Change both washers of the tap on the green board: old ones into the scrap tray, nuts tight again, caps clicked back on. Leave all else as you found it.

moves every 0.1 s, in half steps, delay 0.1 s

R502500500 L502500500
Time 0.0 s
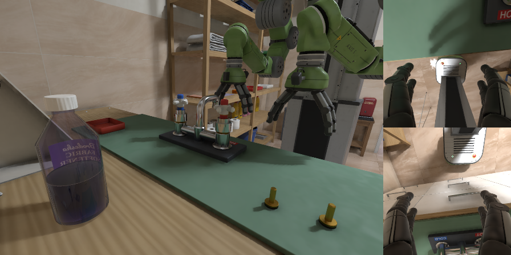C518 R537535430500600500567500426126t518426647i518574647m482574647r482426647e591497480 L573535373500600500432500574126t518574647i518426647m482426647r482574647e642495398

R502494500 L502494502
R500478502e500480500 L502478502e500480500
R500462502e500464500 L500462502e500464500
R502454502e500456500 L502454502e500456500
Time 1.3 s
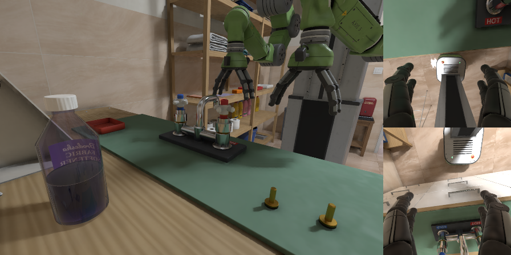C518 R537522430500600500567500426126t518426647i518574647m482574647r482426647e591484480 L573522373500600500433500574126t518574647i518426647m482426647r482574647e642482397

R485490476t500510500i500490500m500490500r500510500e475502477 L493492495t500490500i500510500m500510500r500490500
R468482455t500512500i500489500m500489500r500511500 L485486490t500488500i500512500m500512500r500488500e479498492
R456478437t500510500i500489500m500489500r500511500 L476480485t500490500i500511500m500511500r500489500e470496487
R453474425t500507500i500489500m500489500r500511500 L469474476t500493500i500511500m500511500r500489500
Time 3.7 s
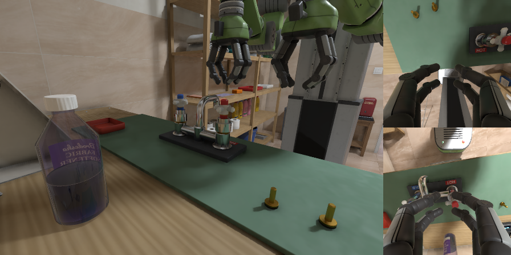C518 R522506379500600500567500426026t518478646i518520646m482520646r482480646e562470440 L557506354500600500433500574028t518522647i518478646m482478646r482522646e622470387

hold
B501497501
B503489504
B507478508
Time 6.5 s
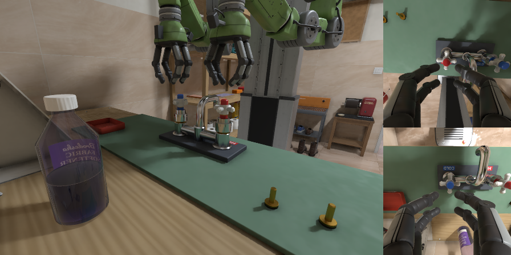C518 R484506391500600500580500440029t518478647i518522647m482522647r482478647e514470457 L521506372500600500420500560028t518522647i518478646m482478646r482522646e581471412

R520524500500468500500 L501528508500468500500
R512526499500466500500 L502526504500466500500e504520502
R504522500498468500500e500504500 L502516502500468502500e502510502
R502514502498482500500e500510502 L500508502500482502500e502504500
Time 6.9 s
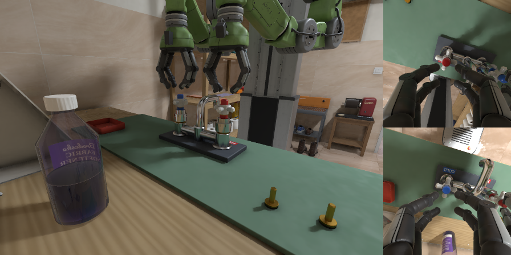C518 R488511390500600500594500465029t518478647i518522647m482522647r482478647e516471459 L521512373500600500407500536028t518522647i518478646m482478646r482522646e582476413

Re500508500 L500502502500494500500e498502498
hold
hold
hold
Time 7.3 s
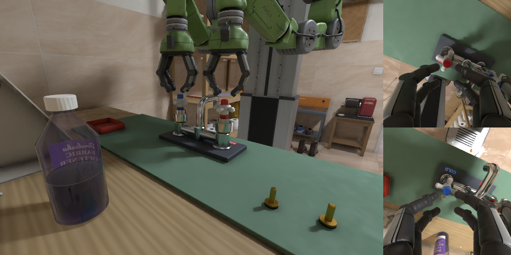C518 R488513391500600500595500469029t518478647i518522647m482522647r482478647e517472459 L521513373500600501405500530028t518522647i518478646m482478646r482522646e582476413

hold
R500514502 L502512500
R500528502e500508500 L502526500498500500500e504514502
R502530502e500500502 L502530502e504512503
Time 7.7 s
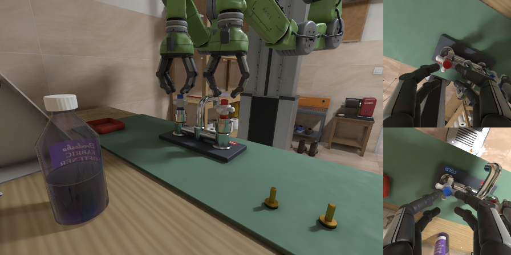C518 R488516390500600500595500469029t518478647i518522647m482522647r482478647e517473459 L521516373500600500405500530028t518522647i518478646m482478646r482522646e582478413

R502522504500498500500 L502524504e504510503
R502512504 L502514504
R502504502
hold
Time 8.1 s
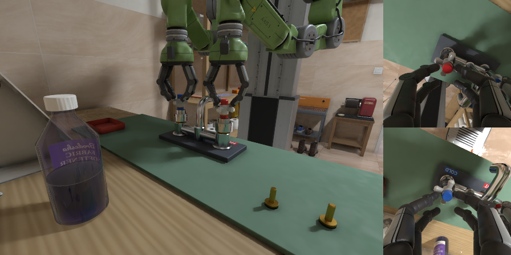C518 R488519391500600500595500470029t518478647i518522647m482522647r482478647e517474460 L521519373500600500405500530028t518522647i518478646m482478646r482522646e583479414

Rt500503500i500497500m500497500r500503500 Lt500497500i500502500m500503500r500498500
R500498502t500505500i500495500m500495500r500505500 Lt500495500i500505500m500505500r500495500
Rt500505500 Lt500495500
Rt500505500i500495500m500495500r500505500 Lt500495500i500505500m500505500r500495500
Rt500505500i500495500m500495500r500505500 Lt500495500i500505500m500505500r500495500
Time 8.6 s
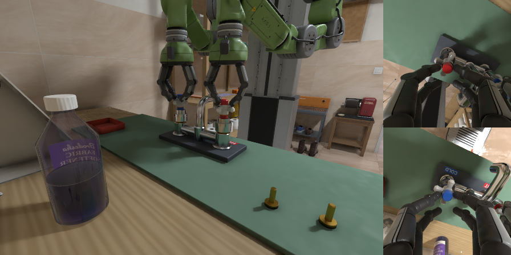C518 R488519391500600500595500470020t518482647i518518647m482518647r482482647e517474460 L521519373500600500405500530020t518517647i518482646m482482646r482518646e583479414

Rt500505500i500498500m500495500r500505500 Lt500499500i500505500m500505500r500495500
Rt500500499i500500499m500495500r500505500 Lt500501500i500500499m500505500r500495500
Rt500500499i500500499m500495500r500505500 Li500500499m500505500r500495500
Rm500495500r500505500 Lm500505500r500495500
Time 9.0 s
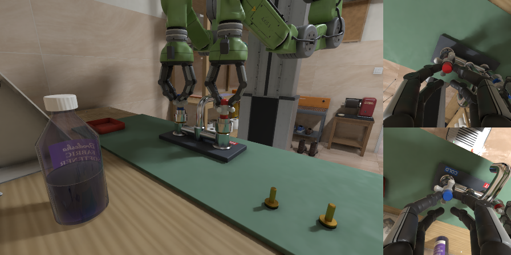C518 R488519391500600500595500470018t518484647i518518647m482512647r482488647e517474460 L521519373500600500405500530018t518517647i518484647m482488647r482513647e583479414

Rm500495500r500505500 Lm500505500r500495500
Rm500495500r500505500 Li500499501m500505500r500495500
Ri500499500m500499500r500501500 Lm500505500r500495500
Rt500506498i500491497m500493496r500508496 Lt500493497i500508497m500508496r500492496
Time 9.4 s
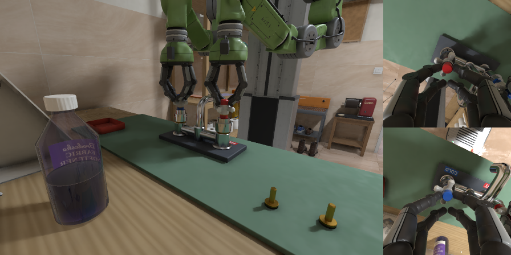C518 R488519391500600500595500470018t518484647i518518646m482508647r482492647e517474460 L521519373500600500405500530018t518517647i518483646m482492647r482508647e583479414

Rm500493496r500507496
Rt500506498i500491497m500492496r500508496 Lt500492498i500509497m500508496r500492496
Rt500507498i500491497m500492497r500508497 Lt500492498i500509497m500509496r500491496
Ri500489497m500490496r500509496 Li500511497m500510496r500490496
Rt500508497i500488496m500489495r500511495 Lt500491497i500512496m500511495r500489495
Rt500509496i500486495m500488494r500512494 Lt500490496i500514495m500512494r500488494
Rt500510496i500485494m500486493r500514493 Lt500489495i500515494m500514493r500486493
Rt500511496i500484494m500485493r500515493 Lt500488495i500516493m500515492r500485492
Rt500512495i500483493m500484492r500516492 Lt500487495i500518493m500516492r500484492
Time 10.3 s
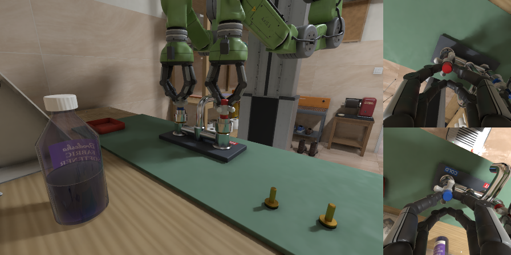C518 R488519391500600500595500470013t518486646i518515646m482505646r482494646e517474460 L521519373500600500405500530013t518514646i518485646m482495646r482506646e583479414

Rt500513494i500481492m500483491r500517491 Li500519492m500517491r500483491
Rt500514494i500480491m500482490r500518490 Lt500486494i500520491m500519490r500481490
Rt500515494i500479491m500481490r500520490 Lt500485493i500521490m500520489r500480489
Rt500515493i500478490m500480489r500521489 Lt500484493i500522490m500521489r500479489
Rt500516493i500477489m500478488r500522488 Li500523490m500522488r500478488
Rt500517492i500475488m500477487r500523487 Lt500483492i500525489m500523487r500477487
Lt500482491i500526488m500524486r500476486
Rt500519491i500473487m500475485r500525485 Lt500481491i500527487m500525485r500475485
Lt500480490i500528486m500526484r500474484
Rt500520490i500471485m500473483r500527483 Lt500479490i500529485m500527483r500473483
Rt500521489i500470484m500472482r500528482 Lt500478489i500530484m500528482r500472482
Li500531483m500529481r500471481
Rt500522488i500468482m500470480r500530480 Lt500477488i500532482m500530480r500470480
Lt500476487i500533481m500531479r500469479
Rt500524487i500466480m500468478r500532478 Li500534480m500532478r500468478
Ri500465480m500467478 Lt500475486i500535479m500533477r500467477
Rt500525486i500464478m500466476r500534476
L502492502t500474485i500537477m500535475r500465475
R502496502 L502484502
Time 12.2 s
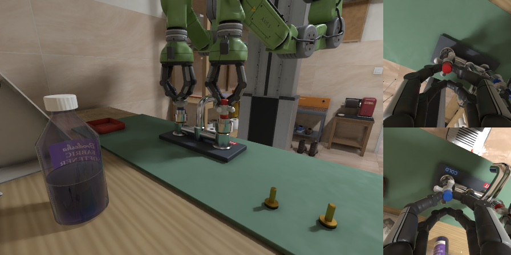C518 R488519391500600500595500470012t518487646i518515646m482505645r482495645e517474460 L521519373500600500405500530012t518513646i518485646m482495645r482505645e583479414

R502490502 L502478502
R502482502 L502476502
R502476502 L500474502
R500474502 L502476500
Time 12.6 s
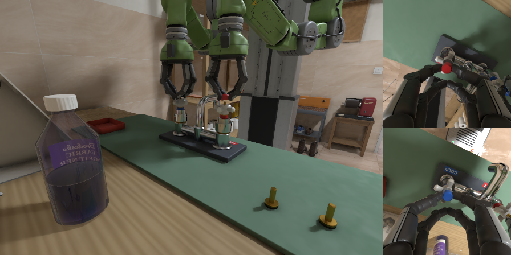C518 R488517391500600500595500470012t518487646i518515646m482505645r482495645e517472460 L521514373500600500405500530012t518513646i518485646m482496645r482505645e582475414

R500472502 L507478489
R497472504 L513480478
R477480511 L527492454
R454490518 L538506433
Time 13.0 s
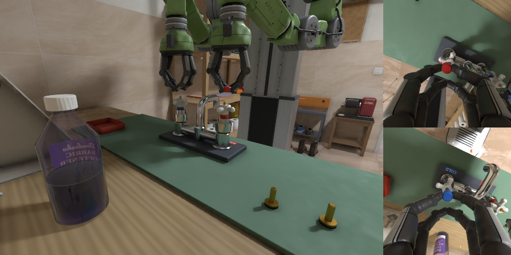C518 R486511391500600500595500470012t518487646i518515646m482505645r482495645e516469459 L523510369500600500405500530012t518513646i518485646m482496645r482505645e583472412

R430502525 L543516422
R411514531 L543524422
R408530535 L540542431
R415546532 L533560442
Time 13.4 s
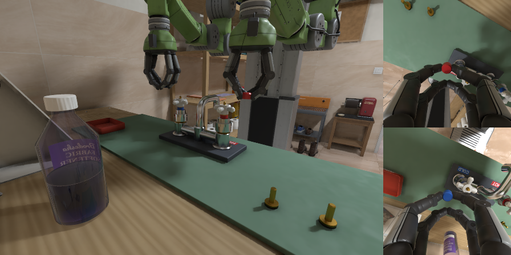C518 R472512396501600500595499470012t518487646i518515646m482505645r482495645e511469460 L531514354500600500405500530012t518513646i518485646m482496645r482505645e584474407

R435568526 L523576461
R458588519 L513586478
R479600511 L507594493
R497602504 L504594502
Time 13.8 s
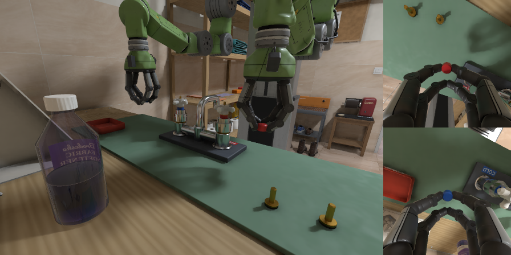C518 R457529401501600501595499470012t518487646i518515646m482505645r482495645e505478461 L536533344500600501405500530012t518513646i518485646m482496645r482505645e585485403

R502594502 L502582504
R504578502 L500564502
R504554502 L498544504
R502532500 L500526504
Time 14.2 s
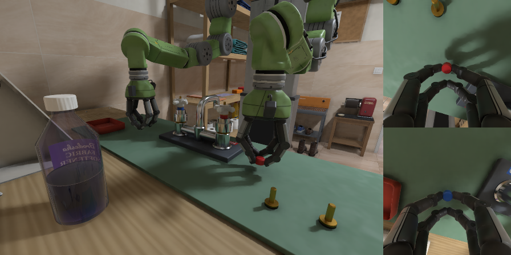C518 R457549401501600501595500470012t518487646i518515646m482505645r482495645e505486461 L537549344500600500405500530012t518513646i518485646m482496645r482505645e586491404

R502512500 L500510504
hold
R502498502
hold
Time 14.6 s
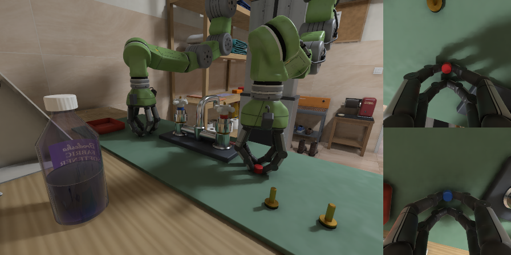C518 R457551401500600500595500470012t518487646i518515646m482505645r482495645e505487461 L536551344500600500405500530012t518513646i518485646m482496645r482505645e586491404

hold
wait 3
R502498502500502500500t500515493i500478490m500479488r500521488 L502500500500502500500t500485493i500522490m500521488r500479488
Rt500501499i500498499m500498499r500502499 Lt500499499i500502499m500502499r500498499
R500500502500502500500t500499500i500501500m500501500r500499500 Lt500501500i500499500m500499500r500501500
